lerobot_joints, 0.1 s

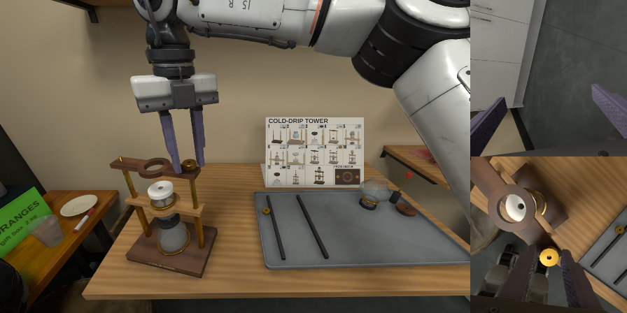R joints 129 16 -107 73 -53 97 48, 478 -80 1186, 0 0 -100, 10 -99 0, 37. L joints -54 4 -25 46 104 -44 -83, -319 -28 602, -19 -84 -50, -20 54 -82, 128. Torso joints 386. Base. Head -24 30. Camera 152 -37 1381, 79 -36 -50, -41 -91 0
{"right_j1.pos": 129.1, "right_j2.pos": 15.9, "right_j3.pos": -107.1, "right_j4.pos": 73.0, "right_j5.pos": -53.2, "right_j6.pos": 96.8, "right_j7.pos": 47.7, "right_grip.pos": 29, "left_j1.pos": -54.3, "left_j2.pos": 4.4, "left_j3.pos": -24.6, "left_j4.pos": 46.1, "left_j5.pos": 103.6, "left_j6.pos": -43.7, "left_j7.pos": -83.1, "left_grip.pos": 100, "t1.pos": 386.1, "forward.pos": 0.0, "left.pos": 0.0, "turn_left.pos": 0.0, "pan.pos": -24.3, "tilt.pos": 29.8}

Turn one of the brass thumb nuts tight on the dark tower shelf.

{"right_j1.pos": 126.2, "right_j2.pos": 16.8, "right_j3.pos": -102.2, "right_j4.pos": 73.2, "right_j5.pos": -56.9, "right_j6.pos": 99.2, "right_j7.pos": 22.5, "right_grip.pos": 29, "left_j1.pos": -54.3, "left_j2.pos": 4.4, "left_j3.pos": -24.6, "left_j4.pos": 46.1, "left_j5.pos": 103.6, "left_j6.pos": -43.6, "left_j7.pos": -83.1, "left_grip.pos": 100, "t1.pos": 386.1, "forward.pos": 0.0, "left.pos": 0.0, "turn_left.pos": 0.0, "pan.pos": -24.2, "tilt.pos": 29.9}
